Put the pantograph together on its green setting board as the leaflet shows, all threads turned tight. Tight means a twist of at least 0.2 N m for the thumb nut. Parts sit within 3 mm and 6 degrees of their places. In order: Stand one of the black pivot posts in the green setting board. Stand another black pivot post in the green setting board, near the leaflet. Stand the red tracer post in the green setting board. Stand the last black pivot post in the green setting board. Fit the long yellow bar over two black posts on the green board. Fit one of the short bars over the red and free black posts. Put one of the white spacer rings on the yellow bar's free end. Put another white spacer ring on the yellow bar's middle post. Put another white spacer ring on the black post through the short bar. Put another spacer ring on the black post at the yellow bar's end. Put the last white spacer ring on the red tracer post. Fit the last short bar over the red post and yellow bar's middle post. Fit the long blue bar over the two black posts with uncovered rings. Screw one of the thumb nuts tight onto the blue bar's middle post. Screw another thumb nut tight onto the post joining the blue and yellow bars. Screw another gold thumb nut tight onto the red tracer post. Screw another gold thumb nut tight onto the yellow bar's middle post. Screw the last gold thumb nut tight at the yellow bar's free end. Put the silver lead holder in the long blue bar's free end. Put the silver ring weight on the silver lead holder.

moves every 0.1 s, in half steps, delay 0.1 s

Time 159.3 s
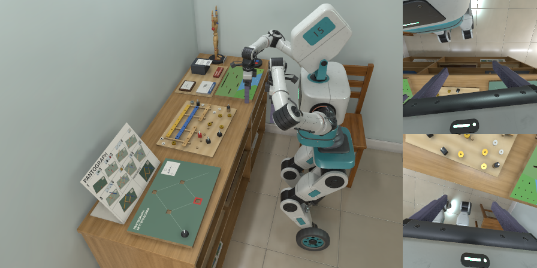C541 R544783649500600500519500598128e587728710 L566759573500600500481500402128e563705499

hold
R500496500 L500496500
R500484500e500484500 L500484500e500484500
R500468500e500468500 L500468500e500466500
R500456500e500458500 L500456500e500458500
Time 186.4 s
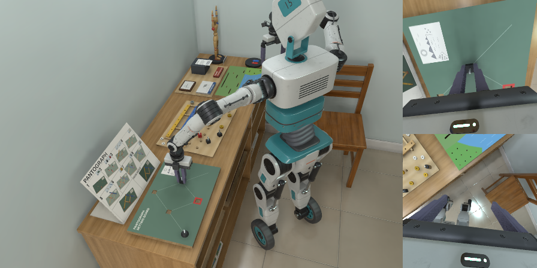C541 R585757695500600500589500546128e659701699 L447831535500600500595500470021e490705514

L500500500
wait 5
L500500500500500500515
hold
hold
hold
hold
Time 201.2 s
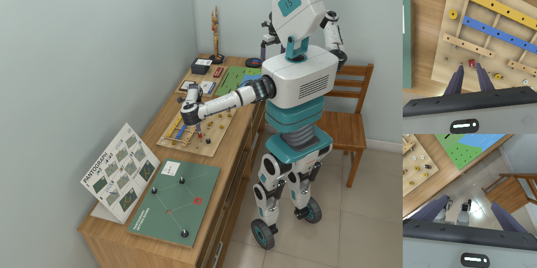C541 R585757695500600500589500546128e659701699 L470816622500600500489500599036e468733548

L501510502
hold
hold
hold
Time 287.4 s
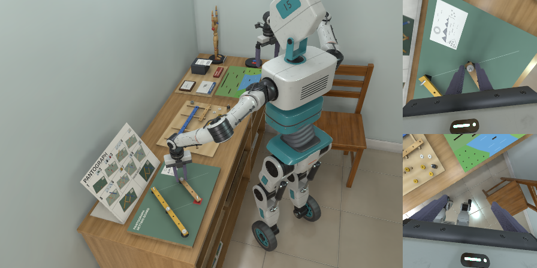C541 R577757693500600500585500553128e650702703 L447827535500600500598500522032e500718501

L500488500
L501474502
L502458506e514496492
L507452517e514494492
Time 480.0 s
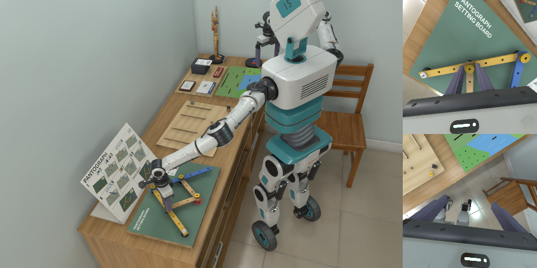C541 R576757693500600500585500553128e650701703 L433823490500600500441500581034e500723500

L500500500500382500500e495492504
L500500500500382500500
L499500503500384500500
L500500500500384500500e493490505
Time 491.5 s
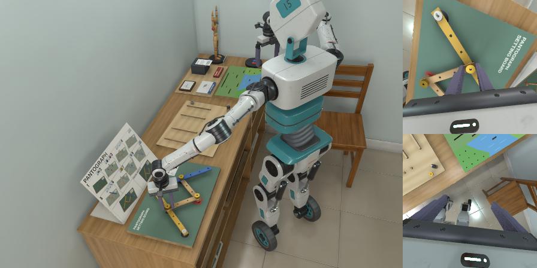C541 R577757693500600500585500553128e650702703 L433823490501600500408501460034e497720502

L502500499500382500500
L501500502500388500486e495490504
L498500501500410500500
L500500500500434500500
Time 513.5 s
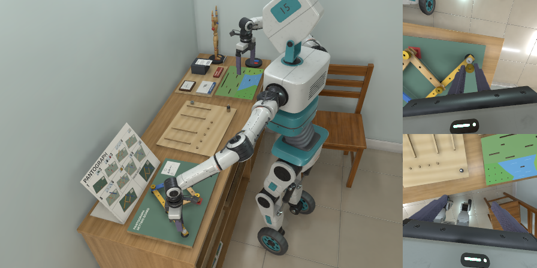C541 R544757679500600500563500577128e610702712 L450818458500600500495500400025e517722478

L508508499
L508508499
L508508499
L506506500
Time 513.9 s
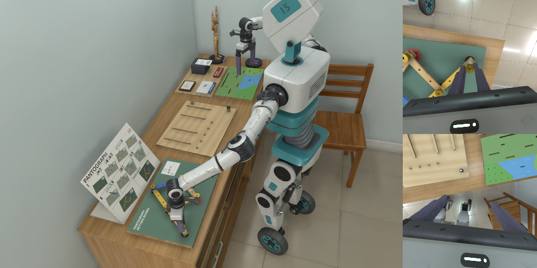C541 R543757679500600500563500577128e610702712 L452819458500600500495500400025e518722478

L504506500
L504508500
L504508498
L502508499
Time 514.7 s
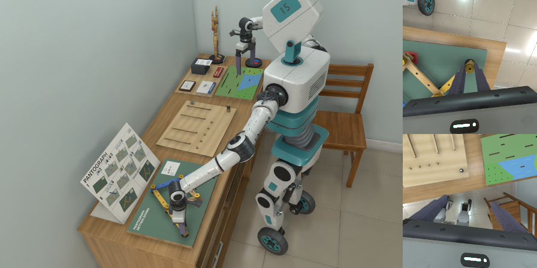C541 R543757679500600500563500577128e610702712 L453823458500600500495500400025e518723478

hold
L500500500
hold
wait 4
L500500500500550500500
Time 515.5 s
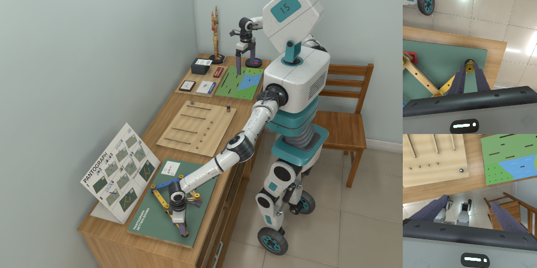C541 R543757679500600500563500577128e610702712 L453823458500600500495500400025e518723478

L500500500500600500500
L500500500500616500500
L501500502500616500500e506508498
L501500502500616500500
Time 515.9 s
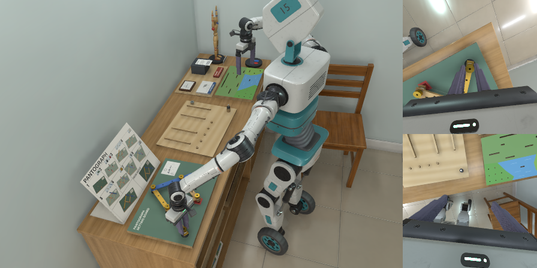C541 R543757679500600500563500577128e610702712 L453824458500600500431500427025e518723478

L501500502500616500500
Re501498502 L500500500500618500500e506506498
L500500500500618500500
L500500500500616500500
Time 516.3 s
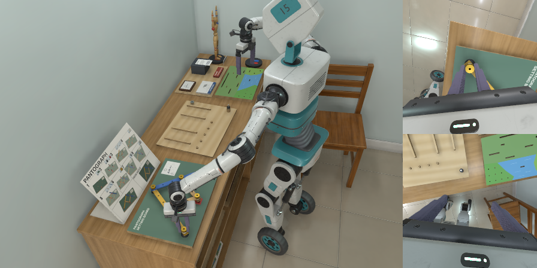C541 R543757679500600500563500577128e610703712 L453824458500600500400500508025e519724478

L500500500500616500500e506506500
L500500500500618500500
L500500500500618500500
L500500500500616500500e502506499
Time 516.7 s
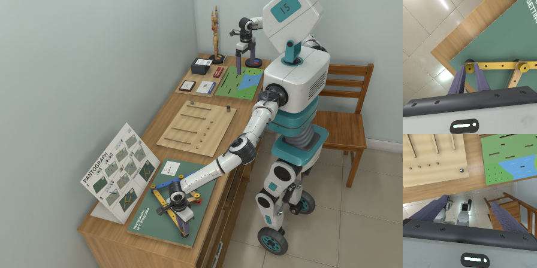C541 R544757679500600500563500577128e610702712 L454824458500600500454500589025e519725477

L500500500500616500500
L500500500500618500500
L500500500500618500500e504510498
L500500500500616500500
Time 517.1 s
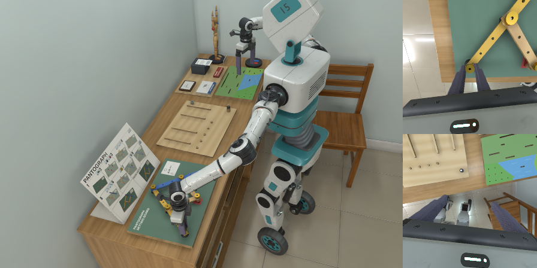C541 R543757679500600500563500577128e610702712 L454824458500600500530500595025e520726477

L500500500500616500500
L500500500500618500500
L500500500500618500500e502508499
L500500500500616500500
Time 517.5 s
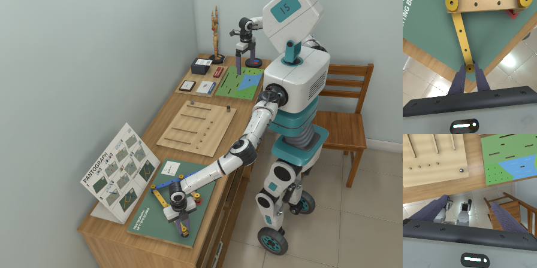C541 R543757679500600500563500577128e610702712 L453824458500600500593500536025e520727477

L500500500500612500510
L500500500500594500508e500504500
L500500500500558500500
L500500500500486500500
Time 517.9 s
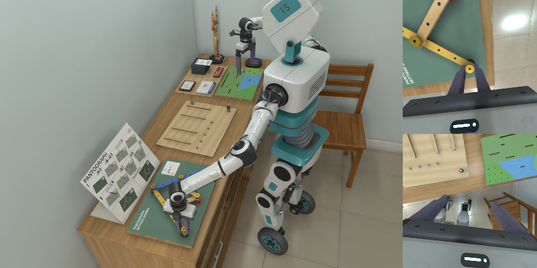C541 R543757679500600500563500577128e610702712 L453824458500600500592500462025e521728477

L500500500500418500500e500500500
L500500500500388500500
L500500500500382500500
L500500500500382500500e498496501
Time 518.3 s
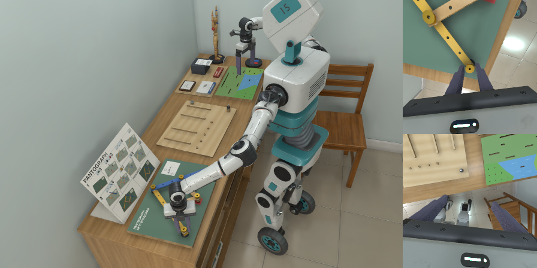C541 R544757679500600500563500577128e610703712 L453824458500600500598500521033e520728477

L501500502500382500500
L501500502500384500500
L500500500500384500500e498498501
L498500501500382500500
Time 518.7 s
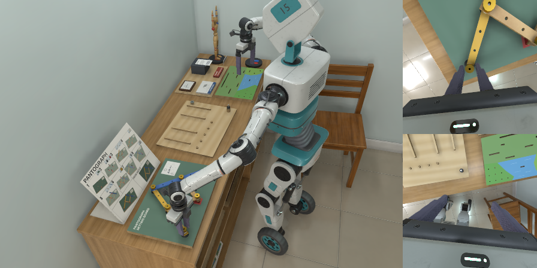C541 R543757679500600500563500577128e610702712 L454824458500600500545500589033e520726477

L500500500500382500500
L500500500500384500500e500498500
L500500500500384500500
L500500500500384500500
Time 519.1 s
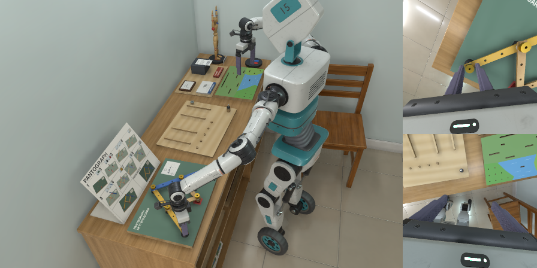C541 R544757679500600500563500577128e610702712 L453824458500600500458500591033e519726477

L500500500500384500500e498494501
L500500500500382500500
L500500500500382500500e500500500
L500500500500384500500
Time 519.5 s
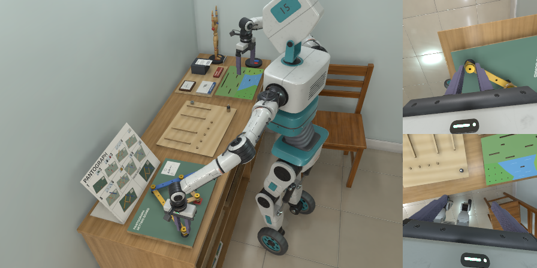C541 R544757679500600500563500577128e610702712 L453824458500600500403500523033e519725478

L500500500500384500500
L500500500499384498500
L500500500499382498500e495498504
L500500500500382500500
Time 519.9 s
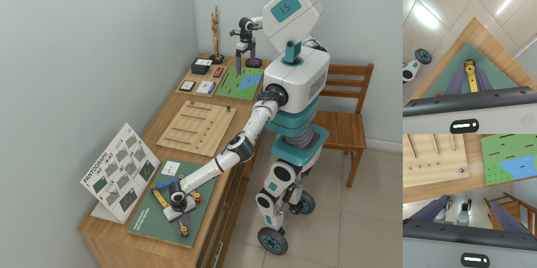C541 R544757679500600500563500577128e610702712 L453824458500600500421500439033e518723478

L500500500500388500486
L502500499500408500500
L500500500500434500500e501500497
L500500500500466500500
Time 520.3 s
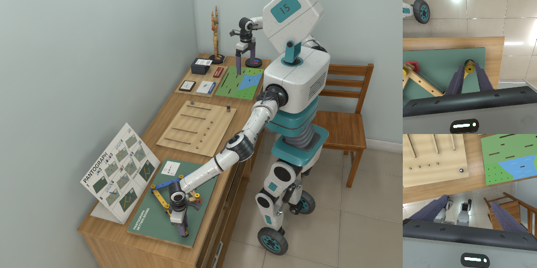C541 R543757680500600500563500577128e610703712 L454824458500600500490500400033e518723478

L500500500500490500500
L500500500500498500500
hold
L500500500500500500493
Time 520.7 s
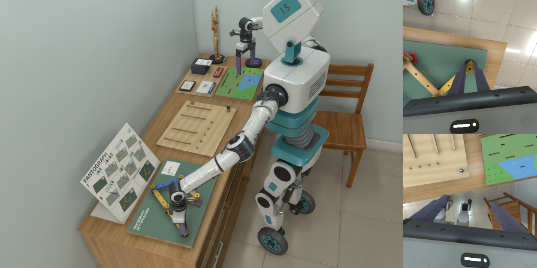C541 R543757679500600500563500577128e610703712 L453824458500600500496500400024e518723478

L500500500500502500504
hold
L500500500500500500500
hold
L500500500500508500500
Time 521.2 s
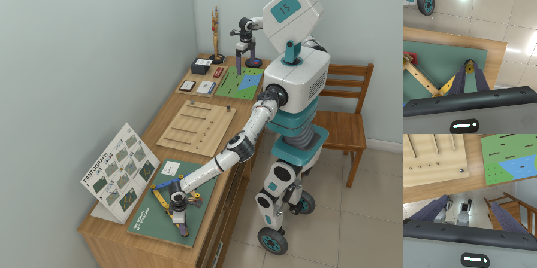C541 R544757679500600500563500577128e610703712 L453824458500600500495500400024e518723478

L500500500500550500500
L500500500500594500500
Re500498500 L500500500500612500500e504508498
L500500500500616500500
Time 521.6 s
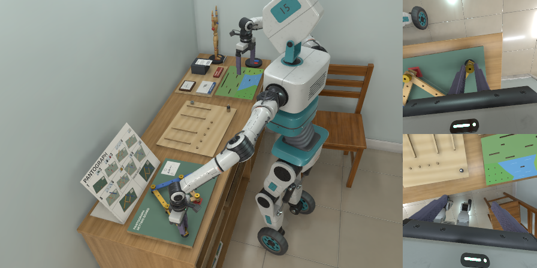C541 R543757679500600500563500577128e610702712 L453824458500600500449500414024e518723478

L500500500500618500500
L500500500500618500500e504506500
L501500502500616500500
L501500502500616500500
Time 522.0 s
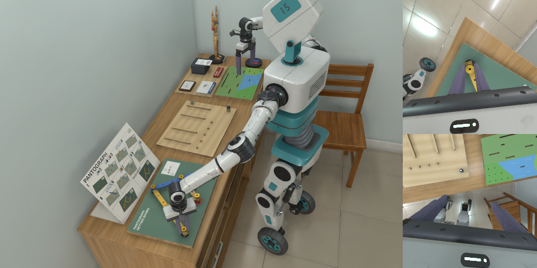C541 R543757679500600500563500577128e610702712 L453824458500600500403500475024e518724478

L501500502500618500500e504510498
L501500502500618500500
L501500502500616500500
L501500502500616500500
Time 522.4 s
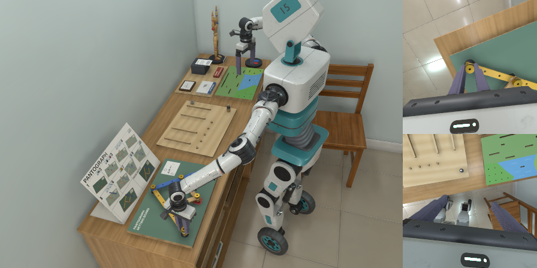C541 R543757679500600500563500577128e610702712 L453824458500600500420500560024e519725477

L501500502500618500500e504508498
L501500502500618500500
L501500502502616499500
L500500500502616499500e503508501
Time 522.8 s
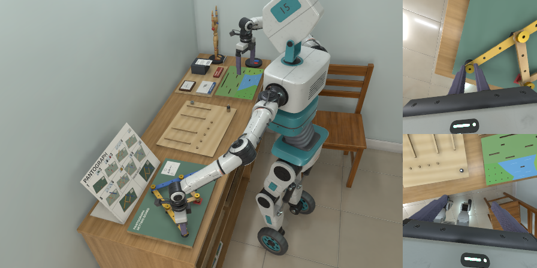C541 R543757679500600500563500577128e610702712 L453824458500600500497500600024e520726477

L500500500500618500500
L500500500500618500500
L500500500500618500500e500504500
L500500500500616500500
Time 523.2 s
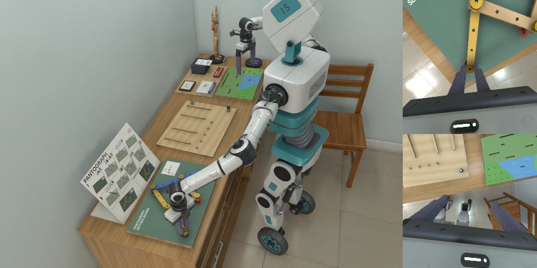C541 R544757679500600500563500577128e610702712 L453824458500600500583500555024e520728477

L500500500500616500500e502508499
L500502500500614500510
L500500500500592500500
L500500500500558500500
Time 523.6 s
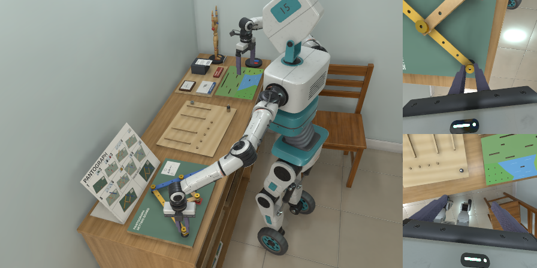C541 R544757679500600500563500577128e610702712 L453824458500600500596500473024e520728477

L500500500500486500500
L500500500500416500500e500502500
L500500500500388500500
L502502499500382500500
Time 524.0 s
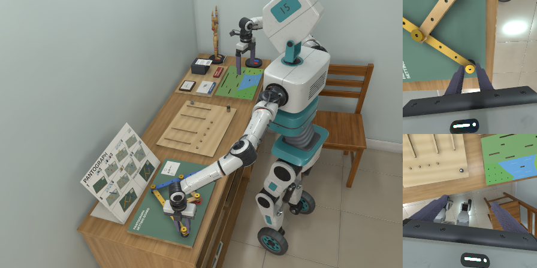C541 R543757679500600500563500577128e610702712 L453824458500600500599500487034e520728477

L500500500500382500500e496498500
L498500501500384500500
L500500500500384500500
L502500499500382500500e502498499
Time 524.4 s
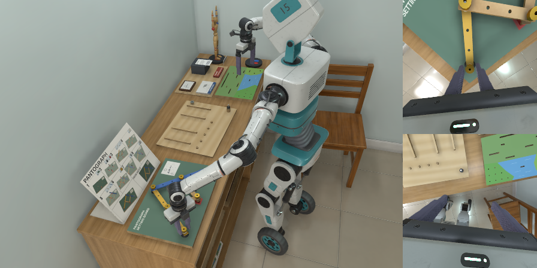C541 R544757679500600500563500577128e610702712 L453824458500600500572500570034e520727477

L500500500500382500500
L500500500500384500500
L500500500500384500500e500496500
L498500501500384500500
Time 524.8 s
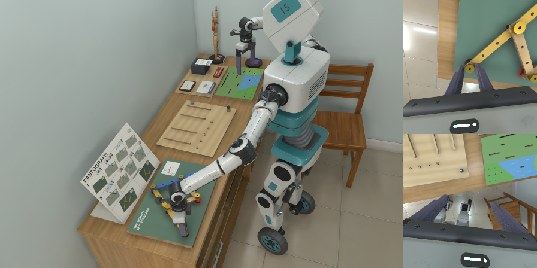C541 R543757679500600500563500577128e610702712 L454824458500600500490500599034e519726477

L500500500500382500500
L500500500500382500500e498496501
L500500500500384500500
L500500500500384500500
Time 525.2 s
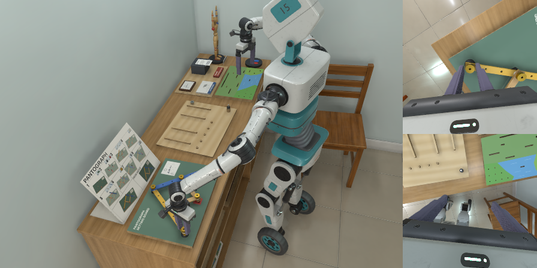C541 R543757679500600500563500577128e610702712 L453824458500600500416500554034e519725478

L500500500500384500500e498498501
L500500500500382500500
L502500499499382498500
L500500500499384498500e495498504
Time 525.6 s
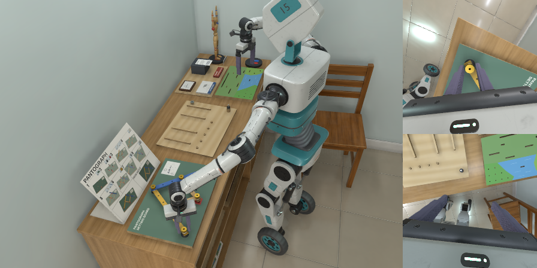C541 R543757679500600500563500577128e610702712 L453824458499600500405499468034e519724478

L500500500500384500500
L500500500500388500486
L500500500500408500500
L498500501500434500500
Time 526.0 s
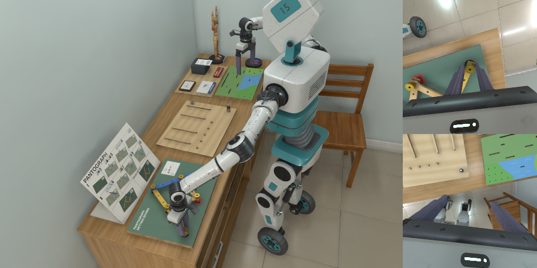C541 R544757679500600500563500577128e610702712 L454824458500600500465500406034e517723478

L500500500500464500500
hold
hold
L500500500500500500492
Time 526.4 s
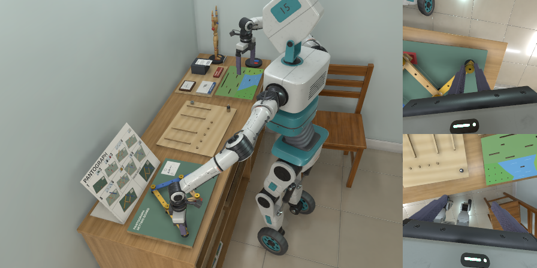C541 R544757679500600500563500577128e610702712 L453824458500600500496500400025e517722479

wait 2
L500500500500550500500e507508495
L500500500500600500500
L500500500500616500500
L500500500500618500500
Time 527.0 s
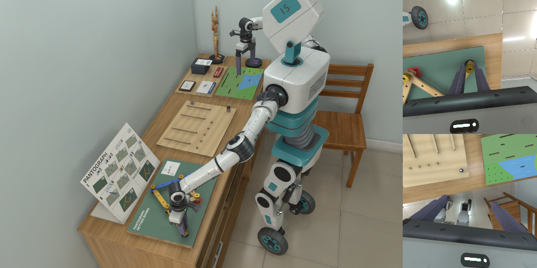C541 R543757679500600500563500577128e610703712 L453824458500600500449500414025e518723478

Re501500502 L500500500500618500500e506508498
L500500500500616500500
L500500500500616500500
L500500500500618500500e502508499
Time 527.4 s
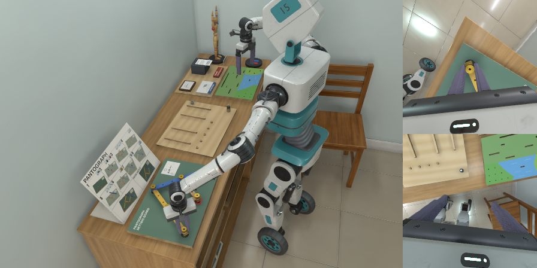C541 R544757679500600500563500577128e610703712 L453824458500600500401500486025e518724478

L500500500500618500500
L500500500500616500500
L500500500500616500500e504508498
L500500500500618500500
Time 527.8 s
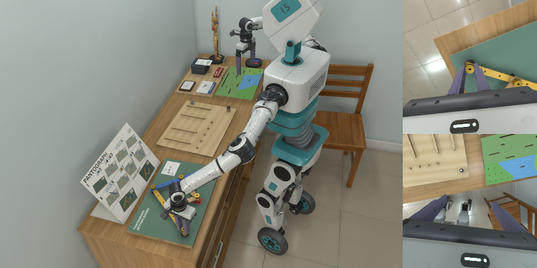C541 R544757679500600500563500577128e610703713 L453824458500600500427500569025e519726478

L500500500500618500500
L501500502500616500500e504506498
L501500502500616500500
L500500500500618500504
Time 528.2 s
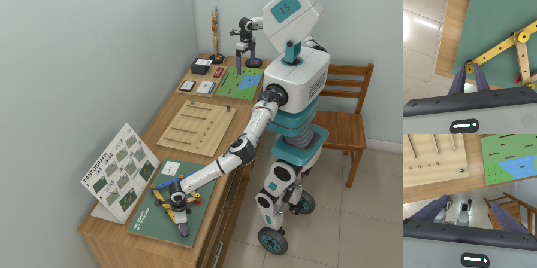C541 R543757680500600500563500577128e610703712 L453824458500600500497500600024e520726477

L502500499500618500500e499510498
L502500499500618500500
L502500499500616500500
L502500499499616498500e498508501
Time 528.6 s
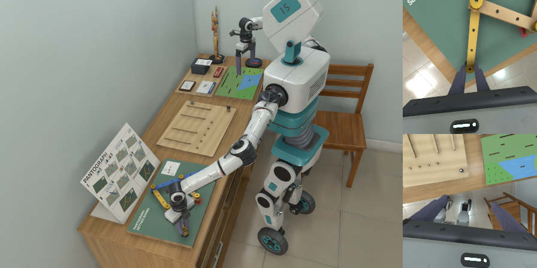C541 R543757679500600500563500577128e610703712 L453824458500600500583500555023e520728477

L500500500499618498500
L500500500500614500510
L500500500500592500500
L500500500500556500500
